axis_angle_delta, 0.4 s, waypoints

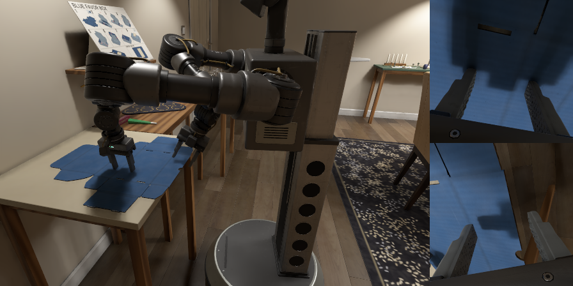R 357 39 776, 45 6 -89, -89 15 -44, 62. L 560 116 776, -2 -17 -98, 99 -17 1, 59. Base. Camera 173 867 1242, 7 -90 -43, -100 -8 1

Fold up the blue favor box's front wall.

right position: 2.1 -0.5 2.6; rotation: 0.22 0.40 0.89 0.7
left position: -0.3 0.1 -1.1; rotation: 0.35 0.92 -0.16 0.1; gripper: 6.0
